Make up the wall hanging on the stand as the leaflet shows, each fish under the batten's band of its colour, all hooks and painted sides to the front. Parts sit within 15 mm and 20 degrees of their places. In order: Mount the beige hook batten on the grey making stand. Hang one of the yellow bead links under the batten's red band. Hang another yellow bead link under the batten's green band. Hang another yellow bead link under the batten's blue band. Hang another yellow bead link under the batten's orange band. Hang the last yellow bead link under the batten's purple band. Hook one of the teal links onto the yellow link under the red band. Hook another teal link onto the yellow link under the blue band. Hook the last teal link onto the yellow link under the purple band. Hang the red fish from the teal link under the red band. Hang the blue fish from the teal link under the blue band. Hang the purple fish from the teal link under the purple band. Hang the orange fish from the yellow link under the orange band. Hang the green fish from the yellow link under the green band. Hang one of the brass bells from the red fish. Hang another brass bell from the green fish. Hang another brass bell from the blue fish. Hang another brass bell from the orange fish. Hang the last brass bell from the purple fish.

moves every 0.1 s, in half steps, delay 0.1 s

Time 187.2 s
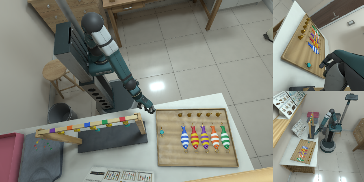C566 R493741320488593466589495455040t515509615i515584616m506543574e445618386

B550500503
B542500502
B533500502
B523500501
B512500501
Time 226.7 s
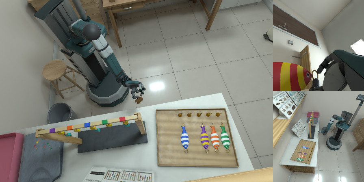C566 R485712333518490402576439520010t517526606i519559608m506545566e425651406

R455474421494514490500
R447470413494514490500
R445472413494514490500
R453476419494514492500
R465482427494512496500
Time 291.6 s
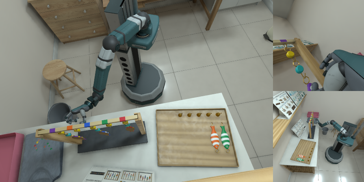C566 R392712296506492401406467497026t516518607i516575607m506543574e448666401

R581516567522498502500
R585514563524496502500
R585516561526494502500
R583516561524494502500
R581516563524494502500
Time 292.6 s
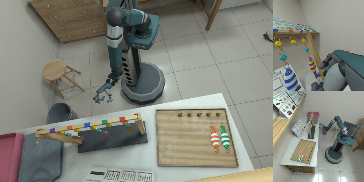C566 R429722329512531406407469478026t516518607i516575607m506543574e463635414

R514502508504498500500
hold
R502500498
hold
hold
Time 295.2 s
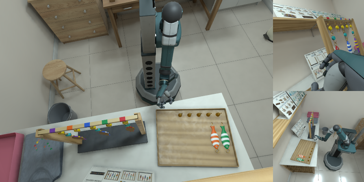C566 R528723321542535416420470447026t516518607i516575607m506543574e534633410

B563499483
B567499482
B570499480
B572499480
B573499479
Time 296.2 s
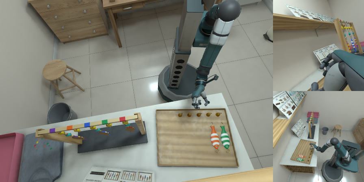C566 R580723317529535411414470460026t516518607i516575607m506543574e597633405

R502500500 B563499484
B557499484
B552499485
B546499488
B539499490
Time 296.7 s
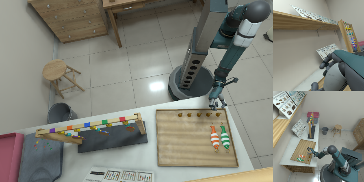C566 R601723314524535409411470465026t516518607i516575607m506543574e625633400

B532499491
B525500494
B517500497
B509500498
hold
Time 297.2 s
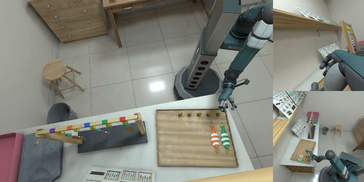C566 R614723311521535409410470468026t516518607i516575607m506543574e639633397

hold
hold
hold
hold
R500510500e500510500
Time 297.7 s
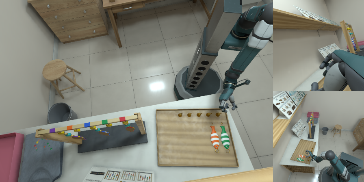C566 R614723311520535409410470468026t516518607i516575607m506543574e640633397

R500524500e500524500
R500540500e500540498
R500550500e498548494
R500552500e498550494
R500546500e500544498
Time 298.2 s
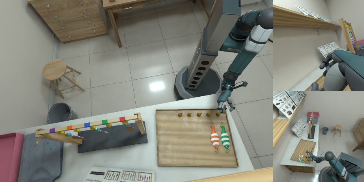C566 R614731311521535409410470468026t516518607i516575607m506543574e639640396

R500542500e500542500
R500540502e500540500
R500534500e502536504
R500520500e504524510
hold
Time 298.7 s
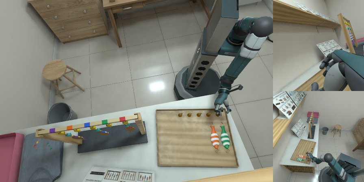C566 R614742311520535409410470468026t516518607i516575607m506543574e639652396

hold
hold
hold
R500502498502500500500i500499500
R496504484508498502500t500502500i500498500
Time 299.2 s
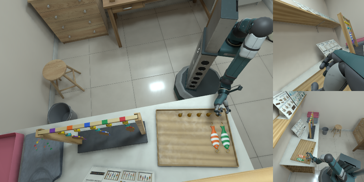C566 R614743311521535409410470468026t516518607i516575607m506543574e640653397

R495506468516498504500t501508498i501492498m500500498
R491512450526496506500t500503499i500497499m500501500
R489514440532494509500t501508498i501493498m500500498
R487516430536492509500t500498501i499503502m500500501
R485516428538492509500
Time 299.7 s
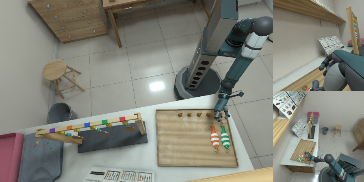C566 R613745303521548415412472462019t516523606i517570606m506544573e640652397

R485516428538490509500i499504501
R485516428538488509500i500501500
R487516426538486509500
R487516426538486509500
R487520426536486509500
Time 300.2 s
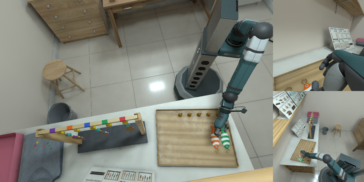C566 R609751282524577441419483444021t516522607i517572608m506544574e640658392

R487524428534484507500
R489534436530486507500
R491540448524488504500
R493542468514492502500
R496540484506496502500
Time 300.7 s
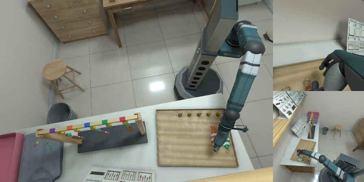C566 R606760266526592470427498431022t516522607i517572608m506544574e637677380

R498524496
R500508500500500500500
hold
hold
R508516490
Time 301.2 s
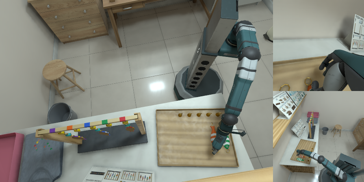C566 R605765264526593473429500430022t516522607i517572608m506544574e636683377

R516532482500498500500
R518548484500496500500
R512550490
R506544494
R502534498
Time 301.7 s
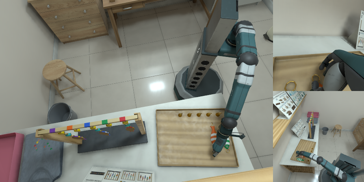C566 R608775261527593474430500429022t516522607i517572608m506544574e637691375

R500524500
R500516500
R500510500
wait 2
Rt501505500i501495500
hold
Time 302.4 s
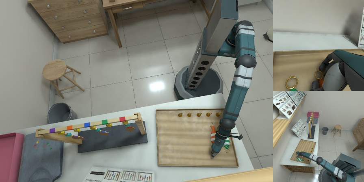C566 R609780261527593474430500429022t517521606i517572608m506544574e637695374

Ri500495500
Ri500495500
Ri501495500
Rt500502500i501495500
Rt500503500i501495500
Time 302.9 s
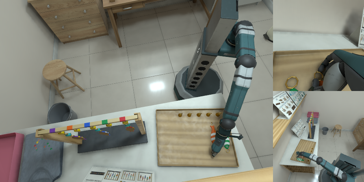C566 R609780261527593474430500429013t518526606i518565608m506544574e637695374

Ri499500500
Rt499501499i500499499
Rt499502499i500497498m500500498
Rm500500497
Rt500503500i501496499m500500497
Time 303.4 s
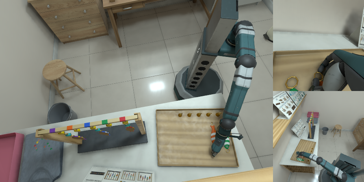C566 R609780261527593474430500429010t518528606i518563607m506544574e637695374

Rt500502499m500500497
Rm500500497
Rt499502499m500500497
R498500500498500500500
R496494500494502500500m500500498
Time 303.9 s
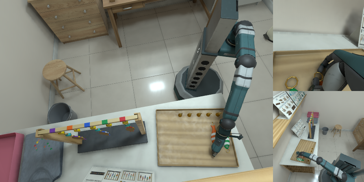C566 R609780261527593474430500429009t518529606i518562608m506544568e637695374

R492484500490504500500
R490472500484506500500m500501498
R486462502478508500500
R484454506472510500500t500500499i500498499
R484446508466510501500m500500501
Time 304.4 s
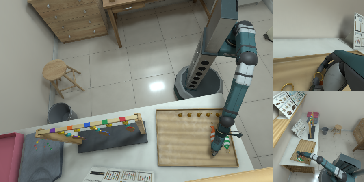C566 R606774260525589462427492432009t518529606i518562608m506544566e636689375

R488442514464508501500m500499502
R492444518464508503500
R494444522464506503500
R496446526464506503500
R497448530464504503500i500496499
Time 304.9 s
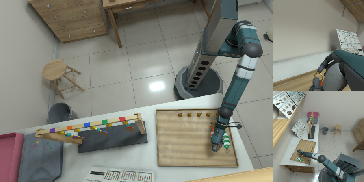C566 R603760263520575436423472443009t518529606i518562608m506544567e636676380

R497450532462504503500t500502500
R499452536462504503500m500500499
R503456540462502503500
R505460544462502503500
R505464546462502505500
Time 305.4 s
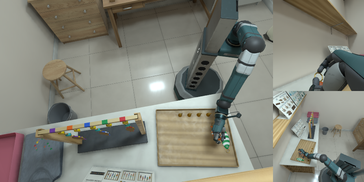C566 R602744272513547413423450461008t518529607i518562608m506544567e636670384

R507468548462502505500
R509472552462500505500
R509476554462500505500
R507478556462500503500
R509476556462498503500
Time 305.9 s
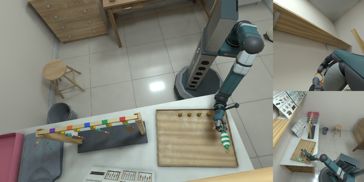C566 R604734285510516402426435482008t518530607i518562608m506544566e635671384

R509468556462498505500
R509458558462498505500
R503444544470498503500
R496430518484500502500
R486430486496502502500
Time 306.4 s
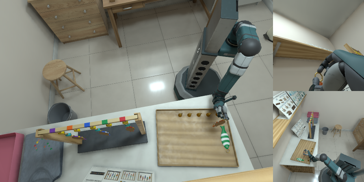C566 R606723300512486402429429502008t518530607i518561608m506544566e633672384

R481442462504502500500t499500499i500498499
R479456456508502500500m500500501
R483468462508502500500
R486478476t500501499
hold
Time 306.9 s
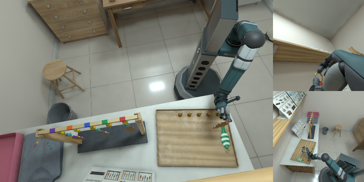C566 R602709293510487401430429502008t517529606i518561608m506544567e634664389

hold
R500500502502500500500
R500500500
hold
B499500500
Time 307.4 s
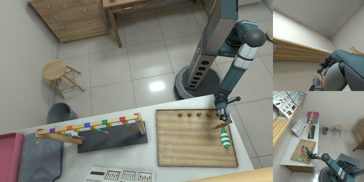C566 R601708291510489401430429501008t517529606i518561608m506544567e634664389

B495500500
B489500501
B483500502
B477500502
B471500502
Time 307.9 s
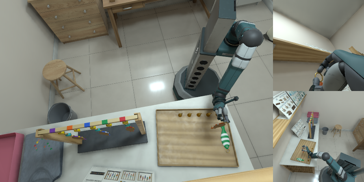C566 R598708292510489401430429501008t517529606i518561608m506544567e630664390

B465500503
B460500504
B455500504
B450500504
B446500504
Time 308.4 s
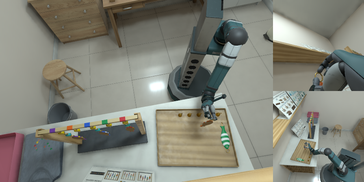C566 R581708296511489401430429500008t517529606i518561608m506544567e612664394

B442500505
B438500506
B434499506
B432499506
B430500504
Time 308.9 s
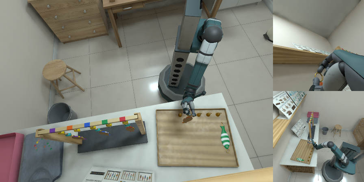C566 R553708302513489401430429499008t517529606i518561608m506544567e583664401

B428500504
B426500506
B424499507
B424499506
B425500505
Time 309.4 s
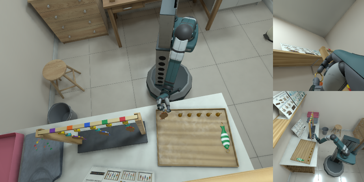C566 R518708309515489402430429497008t517529606i518561608m506544567e546664408

B425500504
B426500506
B426499507
B429499506
B431500505
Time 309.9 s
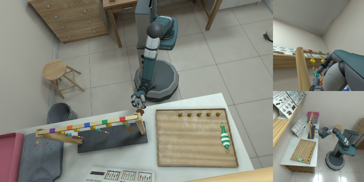C566 R483708315517489402430429496008t517529606i518561608m506544567e509664414

B434500503
B437500505
B441500505
B445500505
B449500505
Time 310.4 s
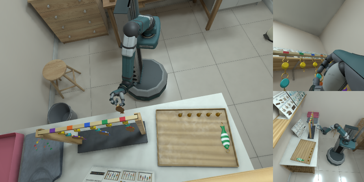C566 R451708319519489402430429495008t518529606i518561608m506544567e476664420

B454500504
B459500503
B464500503
B470500503
B475500503
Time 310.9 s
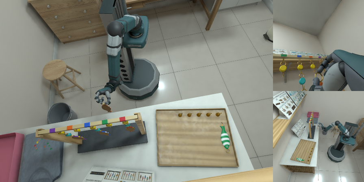C566 R430708322520489403430429494008t518529606i518561608m506544567e453664423

B481500502
B487500501
B493500500
hold
hold
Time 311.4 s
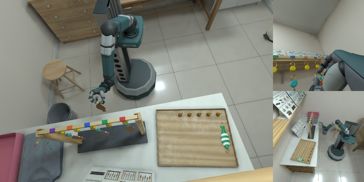C566 R422708323521489403430429493008t518529606i518561608m506544567e444664424

hold
hold
R492486482
R483470462502502500500
R471454444504502500500
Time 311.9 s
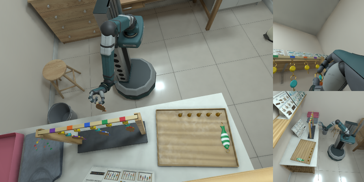C566 R422707322521489403430429493008t518529606i518561608m506544567e444664424

R463444433506504500500
R461438425506504500500
R459438423506504500500
R465448427506502500500i500497498
R473460434i501497498
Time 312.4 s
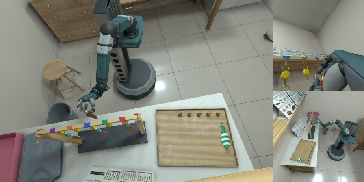C566 R413694306518492402430429493008t518529606i518561608m506544567e443665423

R487476446m500500499
R497488458502498500500
R500496476t500502499i500497499
hold
Rt500501499i500498499
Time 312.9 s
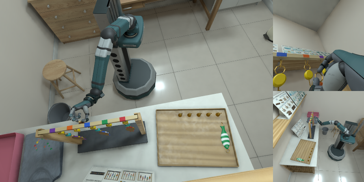C566 R409687291518494402430429491008t518529606i518561607m506544567e442672419

Rm500500501
R498500502
hold
R500500492502498498500
R504502474506496494500
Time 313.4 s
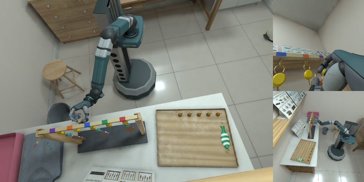C566 R409687291518495402430430491008t518529606i518561608m506544567e442672419

R507504464506496494500
R505502468
R502502476
R502504482500498500500
R502508484
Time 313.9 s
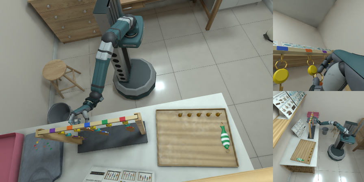C566 R410688283521497402428432487008t518529606i518561608m506544567e442678416

R502512488
R500514490
R500516494
R500512496
hold
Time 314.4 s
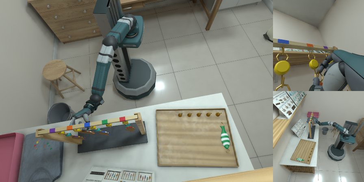C566 R410690280521497402428432486008t518529606i518561608m506544567e442684414

R500502500
hold
hold
hold
Ri500499500
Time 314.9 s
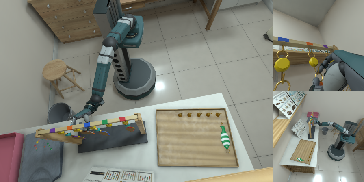C566 R410692280521497402428432486008t518529606i518561608m506544567e442685414

Rt500500501i500499500
Rt500498500i500502500
Rt499495500i499505500
Rt499489501i499513500m500500502
Ri499513500m500500504
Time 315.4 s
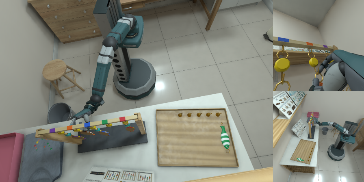C566 R410692280521497402428432486011t517527607i518563608m506544567e442685414

Rt499495500i499508500m500500505
Rm500500504
Rt500500499m500500503
hold
R500500506
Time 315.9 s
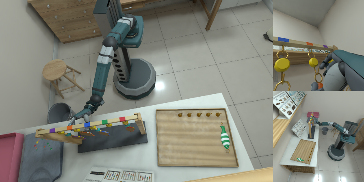C566 R410692280521497402428432486026t516519607i516575608m506543573e442685414

R498502516
R495504532500502500500
R491502550502504500500
R491510568506504500500
R497522584512506498500
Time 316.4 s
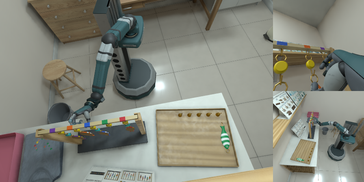C566 R410692285520497402428432487026t517518607i516575608m506543574e442677417

R509540584522504498500
R523554572532502499500
R531566557538502499500
R535568547540500501500
R535568541540498501500
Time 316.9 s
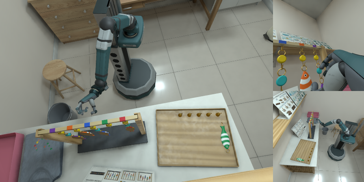C566 R412705306517518403426438475026t517518607i516575608m506543574e444659428

R535566539540498499500
R535566539540496499500
R533566539540496501500
R531566539538496501500
R531564537538494501500
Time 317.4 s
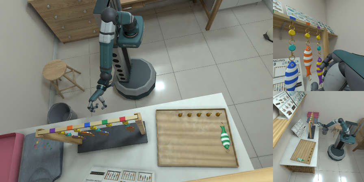C566 R420722316519548414426450456026t517518607i516575608m506543574e448651435

R529560532536494501500
R524552528532494501500
R518544524526496500500
R514534520520496500500
R510520512514498500500
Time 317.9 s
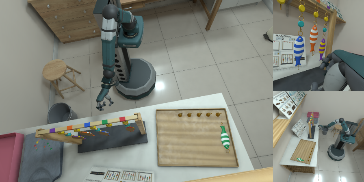C566 R428740326523573435428468438026t517518607i516575608m506543574e450648437

R504508504
hold
R500500500500500500500
hold
B501500500
B505500500
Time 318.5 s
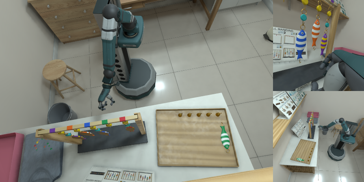C566 R429743328524576440429472436026t517518607i516575608m506543574e451648437

B510500500
B517500499
B522500499
B528500498
B533500498
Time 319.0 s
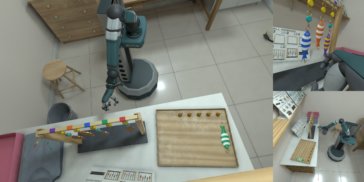C566 R437743327524576440429471436026t517518607i516575608m506543574e457648436

B538500497
B543500497
B548500497
B552500497
B556500496
